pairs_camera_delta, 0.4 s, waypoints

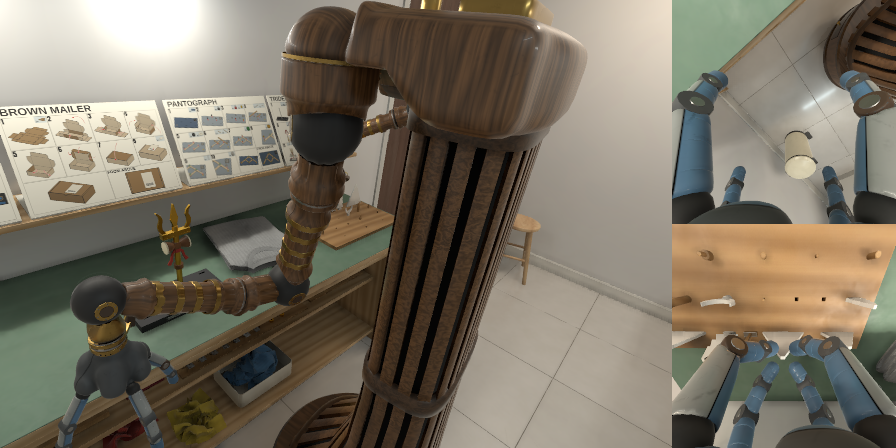R -53 -123 1768, -16 85 50, -99 -13 -9, 29, tips 0 -24 178, 24 0 179, 0 24 179, -24 0 179. L -429 380 769, -10 89 44, 56 -32 77, 195, tips 0 110 179, 110 0 179, 0 -110 179, -110 0 179. Base. Camera 791, 10 -89 -45

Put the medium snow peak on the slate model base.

R: position x=-3 y=+35 z=+20 grip=+1 thumb thumb_x=+0 thumb_y=+0 thumb_z=+0 index index_x=+0 index_y=+0 index_z=+0 middle middle_x=+0 middle_y=+0 middle_z=+0 ring ring_x=+0 ring_y=+0 ring_z=+0 | L: position x=+0 y=+0 z=+0 | base forward=+0 left=+0 turn_left=+0.0
